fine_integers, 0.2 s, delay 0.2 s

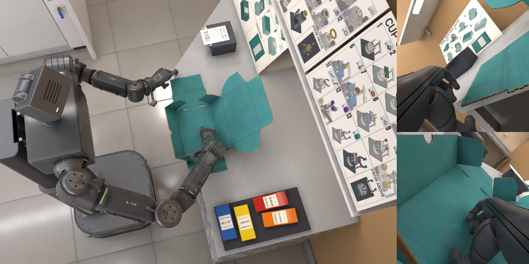R 526 -49 1, 2 -1 -100, 3 100 -1, 32, tips 12 9 91, 13 70 91, 5 37 62, -8 33 56, -18 33 50. L 455 269 -3, 49 25 -83, -74 -38 -55, 32, tips 13 -9 91, 13 -70 91, 5 -37 63, -8 -34 56, -18 -33 50. Base. Camera 395 -561 1534, 7 34 -94, 97 -23 -1
52555,-4933,96,499,31251,-208,3180,1225,897,9080,1268,6992,9093,506,3683,6235,-843,3348,5558,-1827,3284,5038,45467,26943,-252,-22290,13676,-4140,3185,1284,-898,9091,1263,-7016,9131,526,-3669,6276,-825,-3359,5569,-1804,-3278,5047,0,0,0

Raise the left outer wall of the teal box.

52442,-5264,-1464,437,31333,-673,3542,1271,746,9023,1183,7355,9608,490,3679,6263,-850,3358,5588,-1810,3286,5046,48075,26541,4147,-22762,14456,-5298,3193,1289,-900,9091,1254,-7017,9126,525,-3670,6284,-828,-3371,5571,-1757,-3283,5077,-2,6,-3
